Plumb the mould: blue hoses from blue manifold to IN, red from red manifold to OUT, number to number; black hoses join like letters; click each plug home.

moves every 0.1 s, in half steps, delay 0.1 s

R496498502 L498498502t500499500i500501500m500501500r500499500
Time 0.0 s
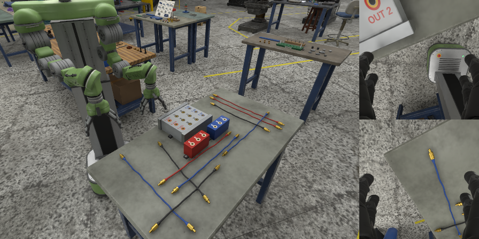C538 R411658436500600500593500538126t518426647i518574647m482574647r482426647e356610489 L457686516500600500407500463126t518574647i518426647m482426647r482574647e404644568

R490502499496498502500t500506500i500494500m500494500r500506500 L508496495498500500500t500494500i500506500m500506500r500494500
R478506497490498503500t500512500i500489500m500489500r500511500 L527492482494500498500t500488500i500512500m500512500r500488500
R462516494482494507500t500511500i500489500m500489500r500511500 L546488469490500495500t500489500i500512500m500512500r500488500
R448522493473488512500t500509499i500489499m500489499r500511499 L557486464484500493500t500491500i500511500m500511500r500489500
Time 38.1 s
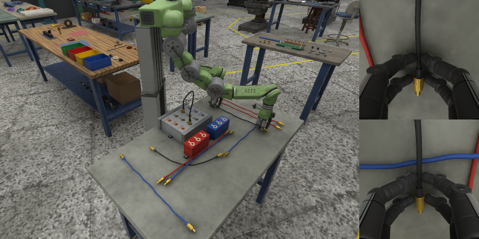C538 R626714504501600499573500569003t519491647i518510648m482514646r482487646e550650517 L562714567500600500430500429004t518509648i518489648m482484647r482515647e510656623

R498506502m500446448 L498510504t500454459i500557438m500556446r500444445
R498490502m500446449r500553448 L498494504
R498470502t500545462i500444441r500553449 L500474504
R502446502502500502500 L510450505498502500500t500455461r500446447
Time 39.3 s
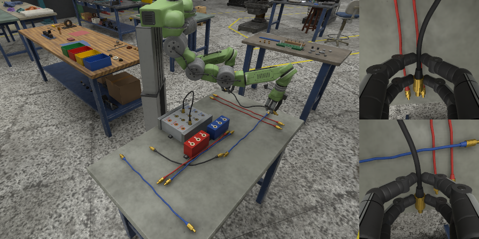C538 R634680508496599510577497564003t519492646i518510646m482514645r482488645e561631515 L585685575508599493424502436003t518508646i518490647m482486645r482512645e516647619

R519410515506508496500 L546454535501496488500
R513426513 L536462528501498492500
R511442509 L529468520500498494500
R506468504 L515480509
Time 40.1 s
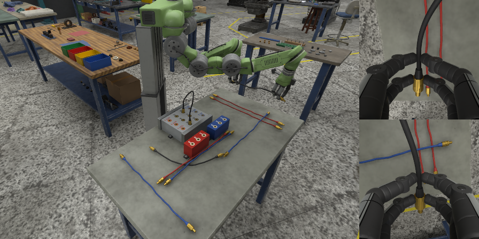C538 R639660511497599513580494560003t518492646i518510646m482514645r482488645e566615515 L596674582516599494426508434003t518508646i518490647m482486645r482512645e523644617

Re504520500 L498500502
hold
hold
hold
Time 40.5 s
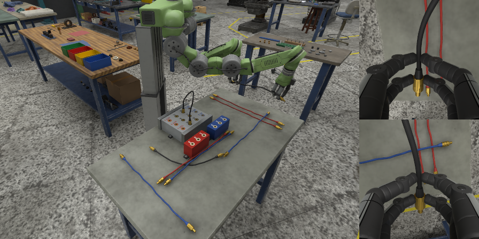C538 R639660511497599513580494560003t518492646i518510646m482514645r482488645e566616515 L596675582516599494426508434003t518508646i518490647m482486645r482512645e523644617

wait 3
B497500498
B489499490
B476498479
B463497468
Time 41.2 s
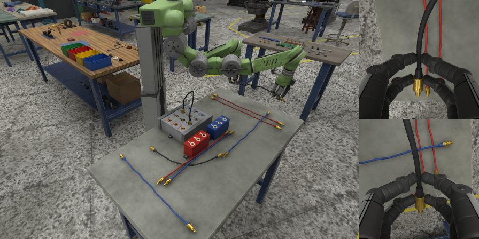C538 R636661508497599513581495559003t518492646i518510646m482514645r482488645e560616513 L594675580515599494424508435003t518508646i518490647m482486645r482512645e519644617

B452496458
B444496451
B437496445
B434496442
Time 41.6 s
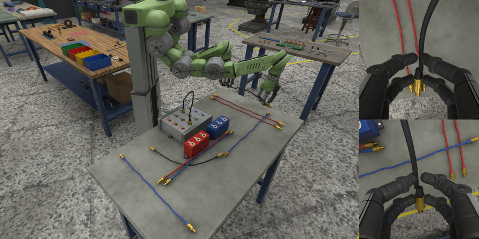C538 R610660494499599513586494550003t518492646i518510646m482514645r482488645e537616507 L575675570515599492418508443003t518508646i518490647m482486645r482513645e506644614

B433496441
B436497443
B440497446
B447497452
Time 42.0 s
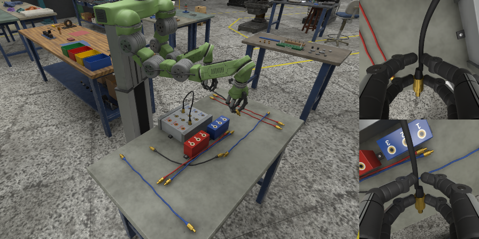C538 R561660475502599514594494533003t518492646i518510646m482514645r482488645e489616501 L541674556514599490409508460003t518508646i518490647m482486645r482513645e480644613

B456496461
B467497471
B479498482
hold
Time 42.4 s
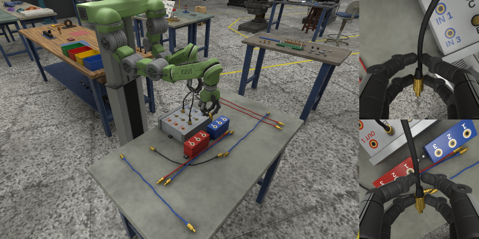C538 R533660470503599513597494524003t518492646i518510646m482514645r482488645e469616502 L522674552513598488405509469003t518508646i518490647m482486645r482513645e470644613

hold
hold
hold
hold
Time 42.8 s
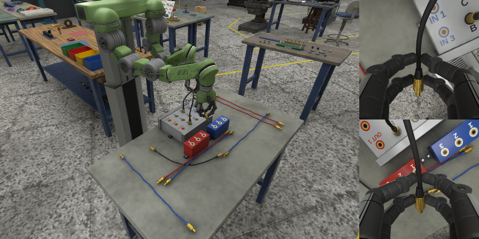C538 R532661469503599513597494522003t518492646i518510646m482514645r482488645e467616502 L522675551512599488405508470003t518508646i518490647m482486645r482512645e469644614

hold
hold
hold
hold
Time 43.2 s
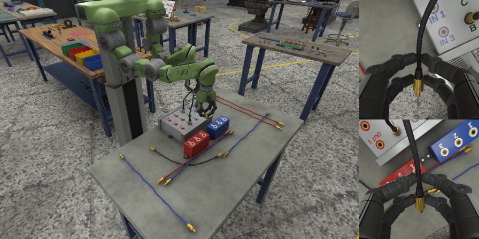C538 R531660469503599513597494522003t518492646i518510646m482514645r482488645e466616502 L520674552512598488405508470003t518508646i518490647m482486645r482512645e468644614

hold
hold
hold
hold
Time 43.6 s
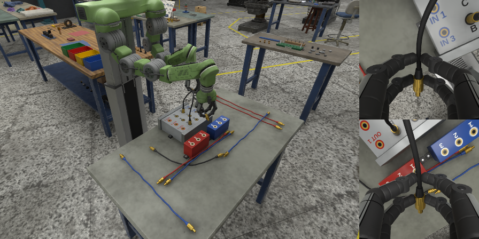C538 R531660469503599513597494522003t518492646i518510646m482514645r482488645e466616502 L521675551512599488405508470003t518508646i518490647m482486645r482512645e469644614

hold
R496498504
R491506509502502498500 L500500494496502500500
R487516517506506496500 L505500488490506501500
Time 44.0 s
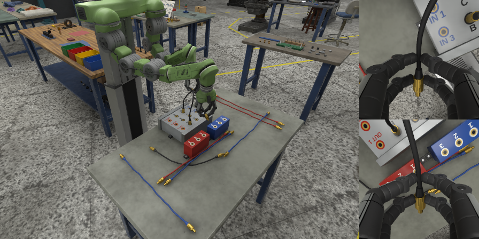C538 R531660469503599513597494522003t518492646i518510646m482514645r482488645e466617503 L521675551512598488405508470003t518508646i518490647m482486645r482512645e469645614

R487528517509512491500 L513504491480514501500
R493536514511516487500 L522506497468522502500
R493544510513520483500 L532512506460526501500
R491546507515522479500 L539516513456526501500
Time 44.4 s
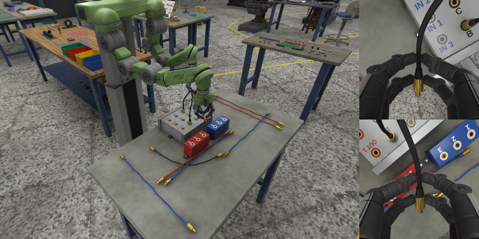C538 R530667472512597519598486513003t518492646i518510646m482514645r482488645e460626504 L524676549509595470402503480003t518508646i518490647m482486645r482512645e468650617

R482546507518524477500 L547522519454526501500
R475542508522524475500 L549524519454526501500
R465538512526524476500 L547526517456524501500
R455534515530522474500 L543526513456522501500
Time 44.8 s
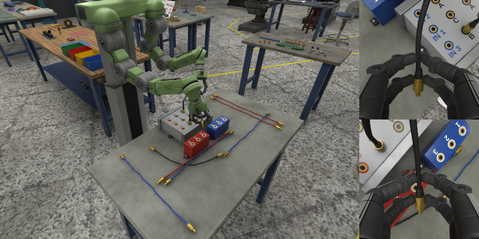C538 R526676474531591529595469493003t518492646i518510646m482514645r482488645e448639505 L534680552499580440400498499003t518508646i518490647m482486645r482512645e470657622

R447528521534520474500 L540522509458520501500
R442522524536518476500 L534520504460520501500
R438516528538518476500 L524516498462518501500
R436512532541516479500 L517512491464518504500
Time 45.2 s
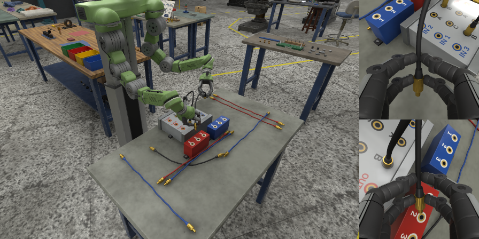C538 R518681477549577541587459473003t518492646i518510646m482514645r482488645e436648508 L541684552489562422401498513002t518508646i518490647m482486645r482512645e475659622

R434506536543514481500e442536526 L507506482466520506500
R434500536545512483500e448530529 L500502476468522506500
R433498540547510483500e452524531 L488498467469522508500
R435494542549508485500e458516531 L479490461471524508500
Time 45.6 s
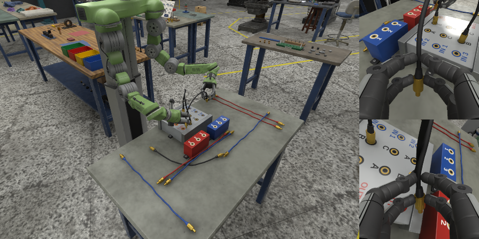C538 R503682485565551556576460448003t518492646i518510646m482513645r482488645e420656517 L543685548473537411404500529002t518508646i518490647m482486645r482512645e485660620

R439492546549506489500 L469486454473526510500
R445488546549506491500 L461482447475526510500
R453486547549506493500 L452478441477528513500
R459486547546504495500 L446476436479530513500
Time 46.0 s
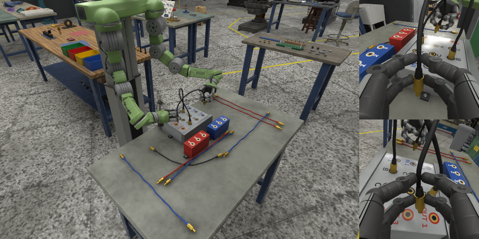C538 R491679495572525564569475432003t518492646i518510646m482514645r482488645e413659525 L536682537454517413411500546002t518508646i518490647m482486645r482512645e493658615

R471490548544504497500 L440478432481530513500
R483496547540504499500 L438484434483526511500
R501506544530504498500 L444496440489518507500
R517514539518502499500 L451508451496510504500m500554448
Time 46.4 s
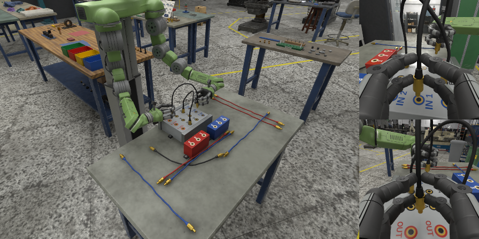C538 R487677503575506566566494425003t518492646i518510646m482514645r482488645e410660532 L525678525438503422422500562002t518508646i518490647m482486645r482512645e497656608

R530518536510500499500 L459516459498504502500
R532518532 L466516468
R521510521 L481510481500500500500
R507504511498502500500
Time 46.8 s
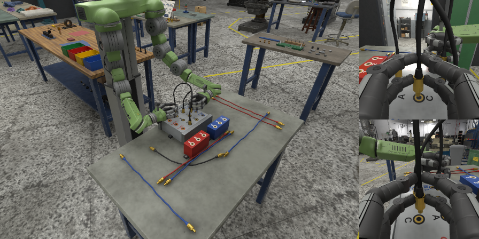C538 R492681511575500566566501425003t518492646i518510646m482514645r482488645e409662535 L515681515434500425425500566002t518508646i518490647m482486645r482512645e495656602

hold
hold
hold
L498498502
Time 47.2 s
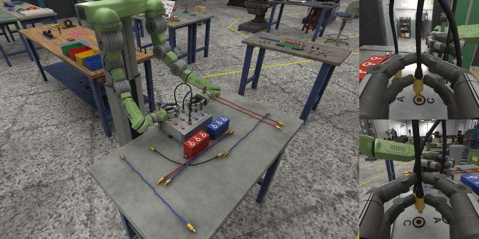C538 R493681511576500565565500424003t518492646i518510646m482514645r482488645e409662536 L515681514434500425425500566002t518508646i518490647m482486645r482512645e495656602

R496504500498500502500 L496502502
R492512499495500508500 L494508502500500502500
R490516501495500508500 L492514501
R494514504 L494514502
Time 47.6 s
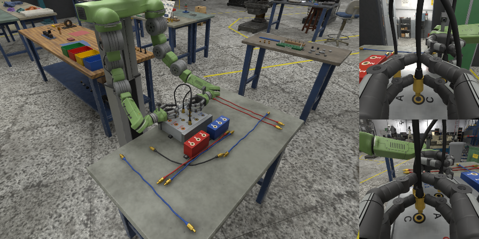C538 R492683511576504565565501424003t518492646i518510646m482514645r482488645e408662536 L515682514434499425425499566002t518508646i518490647m482486645r482512645e495657602

R498514504 L498514502
R500514502 L500514502
R498516500 L498514502
R498514502 L498516502
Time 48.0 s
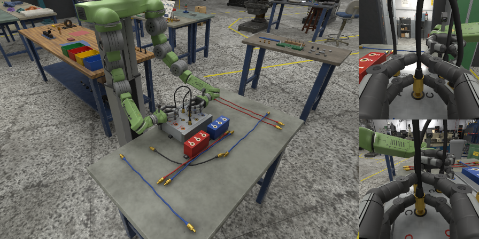C538 R492686511576504565565501424003t518492646i518510646m482514645r482488645e409662536 L515685515434499425425499566002t518508646i518490647m482486645r482512645e496657602

R498512502 L498514502
hold
hold
L498506502
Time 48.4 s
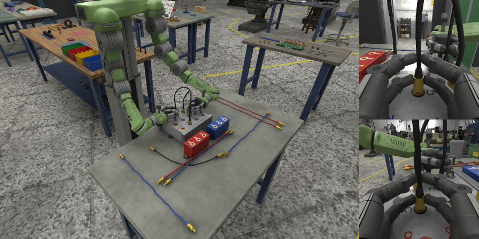C538 R492687511576504565565500424003t518492646i518510646m482513645r482488645e409663535 L515686514434499425425500566002t518508646i518490647m482487645r482513645e497656601

hold
R500508500 L498510502
R500516500498498504500 L498518500504500498500
R500524500 L498526500
R500532500496500506500 L496534500504502496500
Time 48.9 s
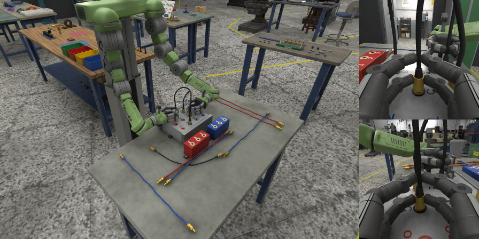C538 R492688511575505566566500425003t518492646i518510646m482513645r482488645e409663535 L515687514435499424424500566002t518508646i518490647m482487645r482513645e498656601

R502534500 L498538498
R504528498 L498530496506500498500
hold
hold
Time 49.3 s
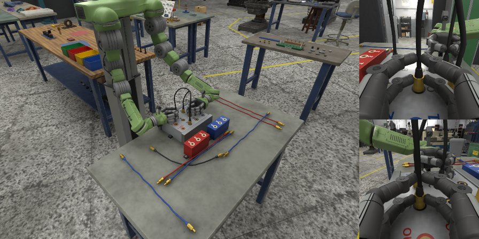C538 R492689511576506565565499424003t518492646i518510646m482513645r482488645e410663534 L514688514435500424424501565002t518508646i518490647m482487645r482513645e499655599

R500520500 L500522500504502502500
R498506500504498502500 L498508502502502502500
R498498500 L498500502502502502500
R498494500 L498496502500500502500
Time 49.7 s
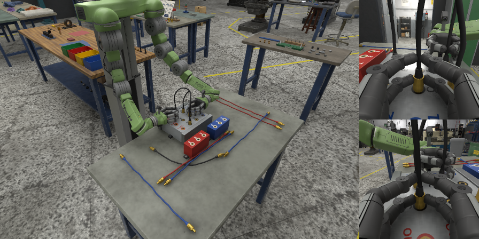C538 R492689511575505565566500425003t518492646i518510646m482513645r482488645e410663534 L515688514434500425425500566002t518508646i518490647m482487645r482513645e499656600

R496492502
R496492502500500498500
L498496502
hold
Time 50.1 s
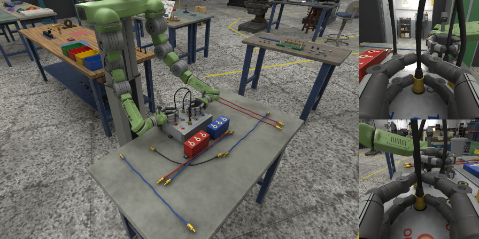C538 R492689511575505566566501425003t518492646i518510646m482513645r482488645e409663535 L515688514434499425425499566002t518508646i518490647m482487645r482513645e497657601

hold
R496494500t500541468i500447450m500450457r500549457 L498496504t500459468i500553449m500551456r500449455
Rt500520487i500468478m500470482r500529482 Lt500480486i500532478m500531481r500469481
R496494500t500490499i500504497m500503499r500496499 L500496504t500510499i500495498m500497499r500503499
R492494497t500479501i500520500m500516502r500482502 L501496508t500521500i500480500m500484501r500517501
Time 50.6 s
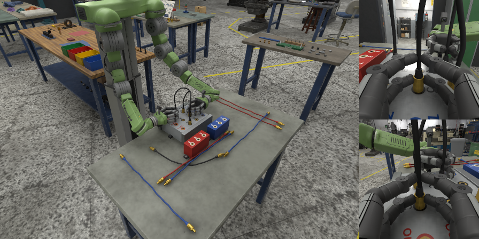C538 R492689511575505566566501425004t518490645i518510645m482514645r482487645e409663535 L515688514434499425425499566004t518510645i518490645m482486645r482514646e497657601

R481492487t500476501i500524501m500519502r500480502 L511494519t500523501i500476501m500481501r500519501
R465494478t500484501m500517502r500482502 L524492532t500516501i500479501m500482501r500517501
R458492467498500502500t500495500i500508500m500507500r500494500 L535488540502500500500t500505500i500492500m500493500r500507500
R456488461496500504500t500501500i500501500m500501500 L539484543504500496500t500499500i500499500m500499500r500501500
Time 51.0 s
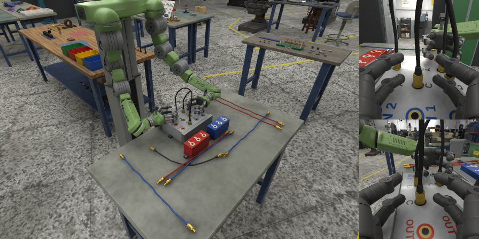C538 R487687508575505565565500424047t518468646i518531646m482531647r482468647e409662534 L518686519434499425425499566047t518532646i518469646m482469646r482531647e498656602

R461482457489500509500i500498500r500502500 L536474532511500489500i500502500m500502500r500498500
R469478458483500513500m500499500 L529466520519500483500
R473480456477500519500m500499500r500501500 L526464508528498476500
R473484452474502522500 L522466501534496470500
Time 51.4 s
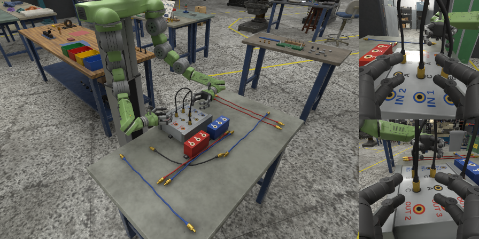C538 R480684498575516564565498424045t518470646i518530646m482531647r482469647e409660531 L526681525435512425424499565045t518530646i518469646m482469646r482530646e500654606

R475488448472502524500 L520468497538496468500
R476494444472504526500 L520472495540496469500
R476498442472504528500 L518478493540496469500
R476502442474504530500 L516482493540496469500
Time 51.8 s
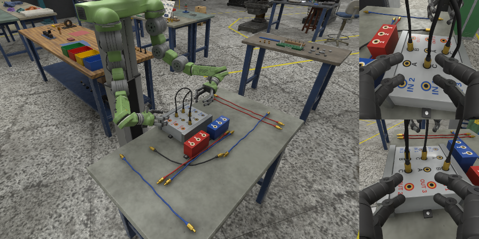C538 R475683487571541557564495423045t518470646i518530646m482530647r482470646e409656526 L531676524444546431422499562044t518530646i518470646m482470646r482530646e498650605

R474504442474506530500 L516486495540494469500
R474506442474506532500 L514488495540494469500
R472508442476506532500 L512492495540494469500
R472508442476508534500 L510496495540494471500
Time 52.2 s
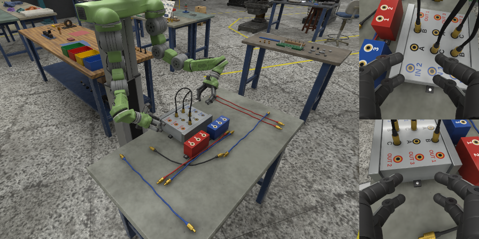C538 R469684474561565545563495422045t518470646i518530646m482530647r482470646e411653521 L535675523460575447419498559044t518530646i518470646m482470646r482530646e498645600

R470510440478510535500e507494486 L510500497540494473500e499482460
R470510440478508535500e512484473 L512500497538494474500
R470508440482508533500e514480469 L512500499536494474500
R470504438482508533500 L510500499536494474500
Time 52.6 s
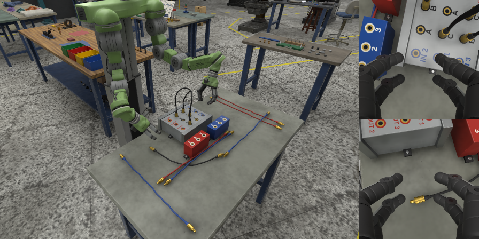C538 R462688458543586528558498419045t518470646i518530646m482530647r482470646e413649513 L538675522480594472416498554044t518530646i518470646m482470646r482530646e497639591

R468506440482508531500 L508502499534494476500
R468502438482508531500e514488467 L510498499532496478500
R468500438484510527500e514484465 L514494501527496482500
R468496438486508523500 L516492501523496483500
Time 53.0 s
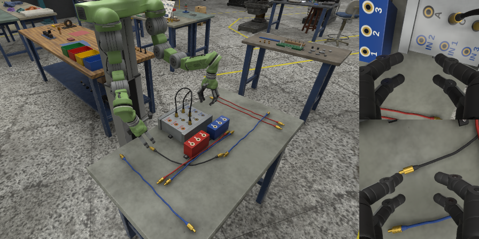C538 R455689444525595516554500416045t518470646i518530646m482530647r482470646e416646506 L541676522496600494414499551044t518530646i518470646m482470646r482530646e496634583

R471498446489506517500 L514492503515498489500
R477496458491504511500 L512490505508500495500
R485498479 L508494505
R494496496498502502500 L504496504500500498500
